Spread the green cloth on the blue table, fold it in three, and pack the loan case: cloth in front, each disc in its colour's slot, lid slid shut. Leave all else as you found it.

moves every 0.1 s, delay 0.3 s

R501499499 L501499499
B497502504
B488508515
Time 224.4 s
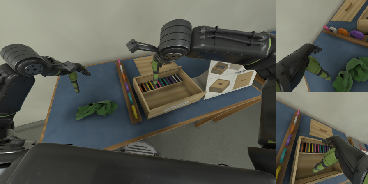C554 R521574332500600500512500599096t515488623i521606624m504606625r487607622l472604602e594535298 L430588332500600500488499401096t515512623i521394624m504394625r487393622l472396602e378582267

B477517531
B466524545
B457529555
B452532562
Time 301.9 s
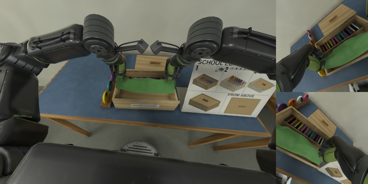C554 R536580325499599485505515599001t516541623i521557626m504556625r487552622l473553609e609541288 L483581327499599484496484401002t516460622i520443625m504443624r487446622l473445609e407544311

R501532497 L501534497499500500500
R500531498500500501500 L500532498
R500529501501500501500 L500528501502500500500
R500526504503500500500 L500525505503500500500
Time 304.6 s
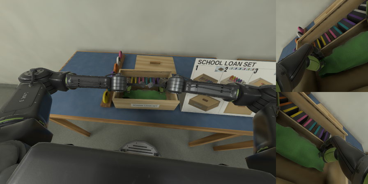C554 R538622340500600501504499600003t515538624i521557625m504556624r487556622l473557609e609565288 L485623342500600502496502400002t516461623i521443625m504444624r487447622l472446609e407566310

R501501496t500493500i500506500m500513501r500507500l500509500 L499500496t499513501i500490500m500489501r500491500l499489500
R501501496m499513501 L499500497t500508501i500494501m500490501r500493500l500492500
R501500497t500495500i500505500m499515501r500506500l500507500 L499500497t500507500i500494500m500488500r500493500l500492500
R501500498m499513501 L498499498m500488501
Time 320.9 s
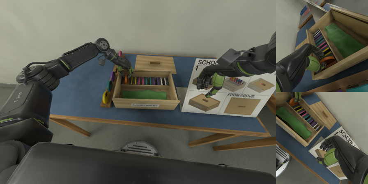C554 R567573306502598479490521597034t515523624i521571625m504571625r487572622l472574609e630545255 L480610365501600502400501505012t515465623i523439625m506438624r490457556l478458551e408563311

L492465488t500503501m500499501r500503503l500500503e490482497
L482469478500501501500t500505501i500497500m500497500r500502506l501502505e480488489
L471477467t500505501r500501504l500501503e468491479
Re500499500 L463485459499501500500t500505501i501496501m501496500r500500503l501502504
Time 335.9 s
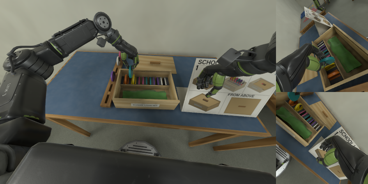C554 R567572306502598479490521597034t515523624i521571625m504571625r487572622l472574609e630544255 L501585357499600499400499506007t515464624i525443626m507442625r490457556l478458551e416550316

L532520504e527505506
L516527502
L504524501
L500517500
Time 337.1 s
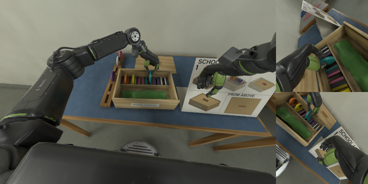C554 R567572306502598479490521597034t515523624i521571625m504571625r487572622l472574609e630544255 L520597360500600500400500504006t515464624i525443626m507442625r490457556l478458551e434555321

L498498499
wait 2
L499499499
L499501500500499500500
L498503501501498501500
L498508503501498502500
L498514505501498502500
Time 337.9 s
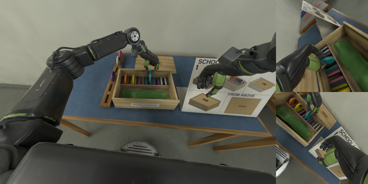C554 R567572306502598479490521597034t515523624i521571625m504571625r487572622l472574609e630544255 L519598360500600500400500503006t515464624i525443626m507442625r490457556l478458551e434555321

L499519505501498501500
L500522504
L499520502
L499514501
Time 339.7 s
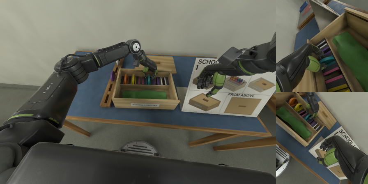C554 R567572306502598479490521597034t515523624i521571625m504571625r487572622l472574609e630544255 L519611363497600502400497500020t515471624i524435626m507435625r490458558l478460554e436562320

L499498500i500501499r500500502l500500502
Lr500500502
L499497499r500500502
L499493499l501500501
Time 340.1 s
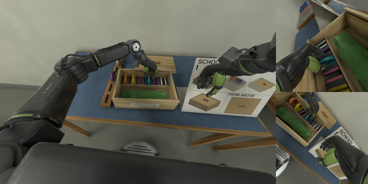C554 R567572306502598479490521597034t515523624i521571625m504571625r487572622l472574609e630544255 L519611363497600502400497500020t515471624i524435626m506435625r490459564l478460558e436561321

L499487499r500501501
L498476499e499486501
L494467499501501500500l500501501e496481501
L483465501e488483499
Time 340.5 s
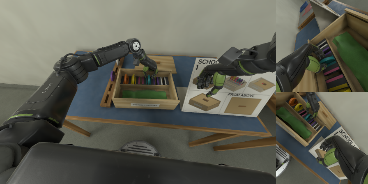C554 R567572306502598479490521597034t515523624i521571625m504571625r487572622l472574609e630544255 L519608363497600502400497500020t515471624i524436625m506435625r490459566l479460559e436560321

L469470503502502499500e478488497
L453478505502502499500e467493493
L442485506502503499500t500501500i500499500m500499500e461497489
L437492507502503499500e460500486
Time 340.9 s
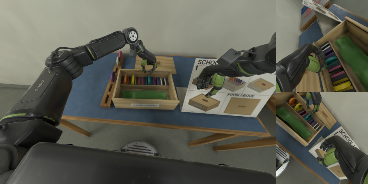C554 R567573306502598479490521597034t515523624i521571625m504571625r487572622l472574609e630544255 L512595364497600504400497502020t515471624i524436625m506435625r490460566l479461560e429554320

L437495507502503499500t500502500i500498500m500498500
L439499507502502500500
L440504507502502500500t500502500i500498500m500498500
L442506507501502499500
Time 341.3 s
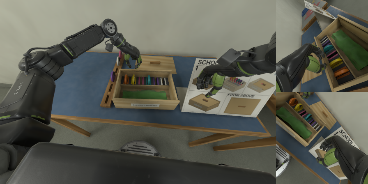C554 R567573306502598479490521597034t515523624i521571625m504571625r487572622l472574609e631544255 L483591368499600508400499506023t515472624i524434625m506434625r490460566l479461560e412554314

L447506507501502499500e481502488
L460504505e487500491
L474502502501501501500e492499494
L488501501
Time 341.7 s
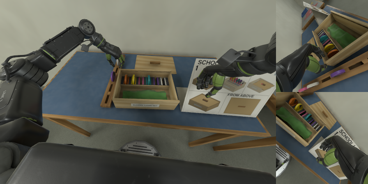C554 R567572306502598479491521597034t515523624i521571625m504571625r487572622l472574609e631544255 L461593371501600510400500509026t515474624i524433625m506432625r490460566l479461560e401556308

hold
L501499499500500500500
hold
L500500499t500499500i500499500
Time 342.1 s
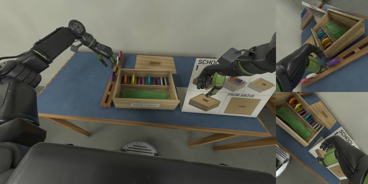C554 R567572306502598479490521597034t515523624i521571625m504571625r487572622l472574609e631544255 L454594372500599510400499510026t515474624i524433625m506432625r490460566l479461560e399555306

L499508499t501494499i500501500m500502499l500500499
L499518499t500497500i500503500m500504500
L499528499t500497499i500501500m500502499
L499533499500500499500t501491498i499504499m500504499r500499498l501499498
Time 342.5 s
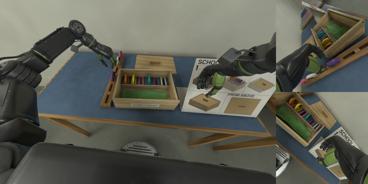C554 R567572306502598479490521597034t515523624i521571625m504571625r487572622l472574609e631544255 L454596372501599510400500510024t515472624i524433625m506433625r490460566l478461560e399556306

L500527499t500498500i499500500m500501500r500499500l501500500
L500516499t501493498i500504499m500504499r500500499l500500499
L500506499t501488496i500507499m500507498r500500497l500500498
Lt501487496r500500497
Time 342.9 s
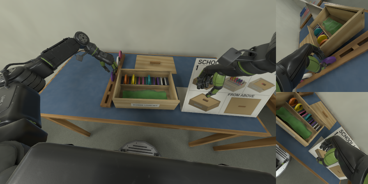C554 R567572306502598479490521597034t515523624i521571625m504571625r487572622l472574609e631544255 L454609372501599510400500510014t516466623i523436625m506437624r490459565l479461558e399562305

Lt499508502i500498501m500497501r500500502l500500502
Lt499506502i500498501m500498501
Lt500497499i500502499m500502499r500500501l500500501
Lt501485496i499507498m500507498r500500497l501500497
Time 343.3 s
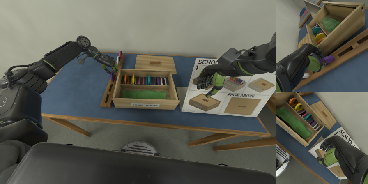C554 R567572306502598479490521597034t515523624i521571625m504571625r487572622l472574609e631544255 L454610372501599510400500510009t516463622i524438625m506439624r490460563l479461557e399563305

Lt502483494i499509497m500509497l501499497
Lt500502501i500499501m500499501r500500502l500500502
Lt500496499i500502500m500502499r500500501l500500501
Lt501488496i499506498m499506498r500499498l500500499
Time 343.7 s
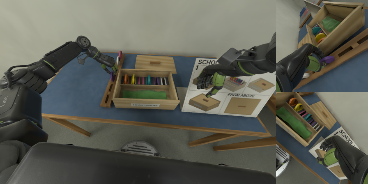C554 R567572306502598479490521597034t515523624i521571625m504571625r487572622l472574609e631544255 L454610372501599510400500510007t516462623i523439624m506440624r490460563l479461556e399563305

Lt501485494i499507497m499507497r500500497
Lt501485494i499508497m499508497r500500497l501499498
Lr500500497l501499498
Lm500508497l501499498
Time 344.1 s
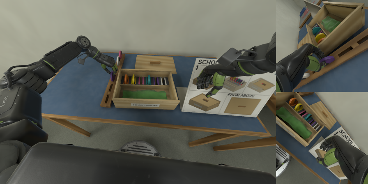C554 R567572306502598479490521597034t515523624i521571625m504571625r487572622l472574609e631544255 L454610372501599510400500510007t515462623i523440624m506440624r490459562l479460556e399563305

Lr500500497l500500498
Ll500500498
Lr499499498l500500498
hold
L500499499
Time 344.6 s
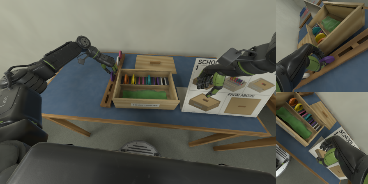C554 R567572306502598479490521597034t515523624i521571625m504571625r487572622l472574609e631544255 L454610372501599510400500510007t515462623i524440624m506440624r490459558l479459552e399563305

L501499499r500499499l500499499
hold
hold
Lt502486495r500499499
hold
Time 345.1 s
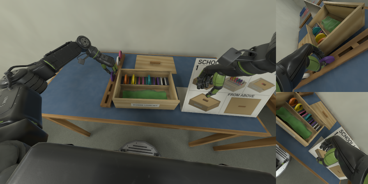C554 R567572306502598479490521597034t515523624i521571625m504571625r487572622l472574609e631544255 L454610372501599510400500510007t515462623i524440624m506440624r490458556l478458551e399563305

L500496499
L500492499
L500483499
L502472499e500486502
L505461498e500481502
L509454497
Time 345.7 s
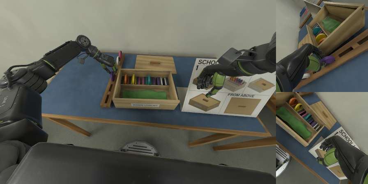C554 R567572306502598479490521597034t515523624i521571625m504571625r487572622l472574609e631544255 L454608372501599510400500510007t516462623i524440624m506440624r490457556l478458551e399562305

L517456496501499500500
L529463494
L540476491
L552488489500499500500e518492512
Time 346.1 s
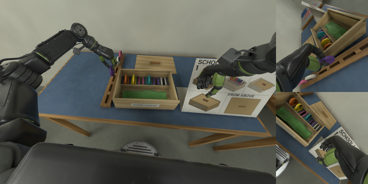C554 R567572306502598479490521597034t515523624i521571625m504571625r487572622l472574609e631544255 L458591372502599511400501509007t516462623i524440624m506440624r490457556l478458551e400554307

L559497489501498500500
L562500488
L562501487501499499500
L562501488e534498515
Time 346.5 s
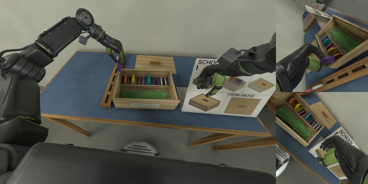C554 R567572306502598479490521597034t515523624i521571625m504571625r487572622l472574609e630544255 L480583368501599512400500507007t516462623i524440624m506440624r490457556l478458551e408551312

L562502488501499500500e539495514
L562501488501498500500e541495512
L557503489e542498510
L551507490501499499500e538501507
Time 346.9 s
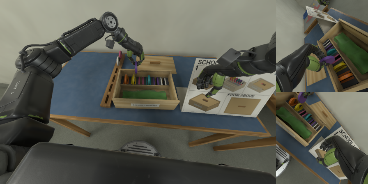C554 R567573306502598479490521597034t515523624i521571625m504571625r487572622l472574609e630544255 L508585363501599513400500506007t516462623i524440624m506440624r490457556l478458551e423550318

L537515492e528506504
L521523495e517510502
L508526498
L502520498
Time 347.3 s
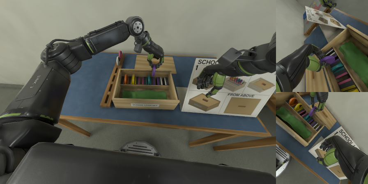C554 R567573306502598479490521597034t515523624i521571625m504571625r487572622l472574609e630544255 L530589359501599514400500504007t516462623i524440624m506440624r490457556l478458551e439550322

L499512499
L499504499
hold
Lm500508496
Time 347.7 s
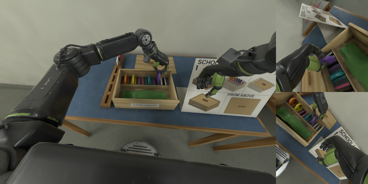C554 R567572306502598479490521597034t515523624i521571625m504571625r487572622l472574609e630544255 L532597358501599514400500504007t516462623i524440624m506440624r490457556l478458551e440554322

hold
hold
hold
L498498499
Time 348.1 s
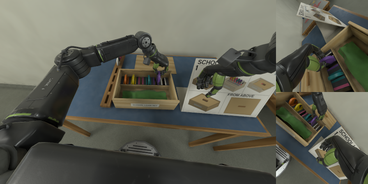C554 R567572306502598479490521597034t515523624i521571625m504571625r487572622l472574609e630544255 L532598358501599514400500504007t516462623i524440624m507440624r490457556l478458551e440554322

hold
hold
hold
L498502501
L498506503501500501500
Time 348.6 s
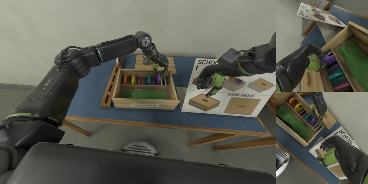C554 R567573306502598479490521597034t515523624i521571625m504571625r487572622l472574609e630544255 L532598358501599514400500504007t516462623i524440624m507440624r490457556l478458551e440554322

L498512505502501502500
L498517506502502502500
L498521506
L499522504
L499517502
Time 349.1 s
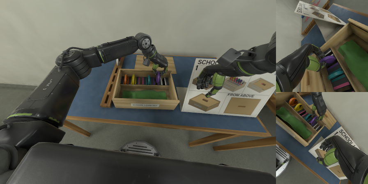C554 R567572306502598479490521597034t515523624i521571625m504571625r487572622l472574609e630544255 L531603361499599516400498506007t516462623i524440624m507440624r490457556l478458551e442557322

L499511500
L499505500
hold
hold
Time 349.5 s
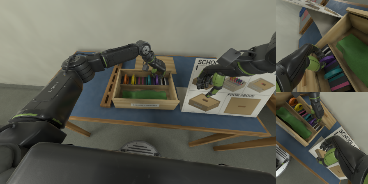C554 R567572306502598479490521597034t515523624i521571625m504571625r487572622l472574609e630544255 L531611362499599516400498506007t516462623i524440624m507440624r490457556l478458551e443561321

hold
L499499500
hold
hold
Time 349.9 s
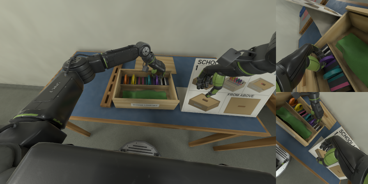C554 R567572306502598479490521597034t515523624i521571625m504571625r487572622l472574609e630544255 L532611363499599516400498506007t516462623i524440624m507441624r490457556l478458551e443561321

Lt501485494i499506498
L499499499
hold
hold
hold
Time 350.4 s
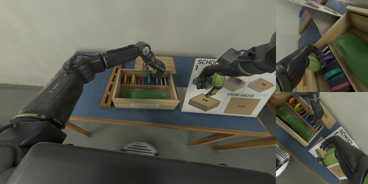C554 R567573306502598479490521597034t515523624i521571625m504571625r487572622l472574609e630544255 L532611362499599516400498506007t516462623i524440624m507441624r490457556l478458551e443561321

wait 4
Lt501488496i499505499m499507497
L499500499t500495499i500502500m500503499
L499502499t500501500i500499500m500499500
L499503500t500502500i500497500m500497500
hold
Lm500499500
Li500502500
hold
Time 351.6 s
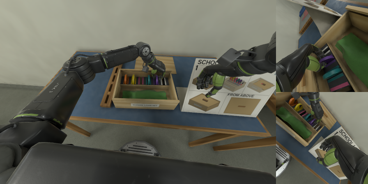C554 R567573306502598479490521597034t515523624i521571625m504571625r487572622l472574609e630544255 L531612363498599516400497506012t516465623i524438625m507438624r490457556l478458551e443562321

L499498499
hold
L499497499
L499493499
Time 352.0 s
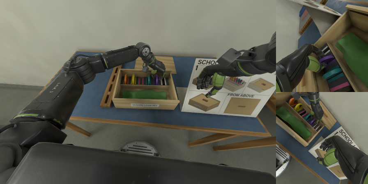C554 R567572306502598479490521597034t515523624i521571625m504571625r487572622l472574609e630544255 L531612362499599516400498506012t516465623i524439625m507438624r490457556l478458551e443562321

L498487499
L497477499501499500500
L495467500502497500500
L484466504504495501500t500503500i500499500m500499500r500502502l500501502
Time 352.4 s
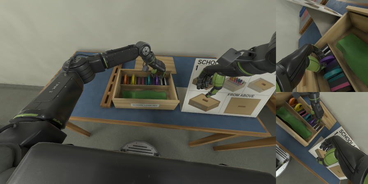C554 R567573306502598479490521597034t515523624i521571625m504571625r487572622l472574609e630544255 L531609362499599516400498506012t516465623i524439625m507438624r490457556l478458551e443561321

L470472509505494501500t500504501i500498501m500499501r500502506l500501503
L454481514505494500500t499504501i500497501m500498501r500500505l501503504e462486495
L443489518505494500500t499503501r500500503l501501505e456491491
L438493520506493501500r500500502
